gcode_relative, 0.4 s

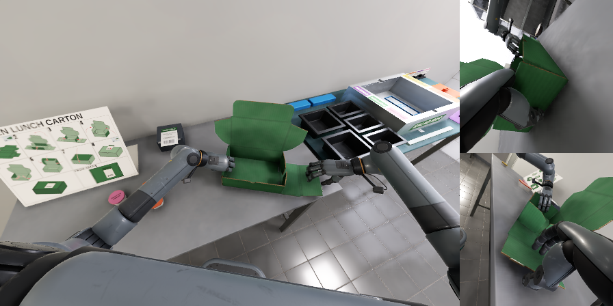R 504 -301 834, 3 27 -96, 9 96 27, 50, tips 17 13 124, 26 79 125, 6 79 125, -16 80 121. L 517 85 820, 44 -20 -87, 4 98 -20, 6, tips 16 -37 122, 24 -58 124, 6 -60 124, -14 -62 121. Base. Head 8 52. Camera 119 10 1447, 61 9 -79, 14 -99 0

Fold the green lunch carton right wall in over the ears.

T1 G91 G1 X-0.4 Y7.3 Z-5.0 A2.8 B-0.3 C0.0 S49.7
T1 M100 (thumb) 0.0 1.4 0.0
T1 M100 (index) -0.3 1.4 0.0
T1 M100 (middle) 0.0 1.0 0.0
T2 G91 G1 X0.0 Y0.0 Z0.0 A0.0 B0.0 C0.0 S0.0
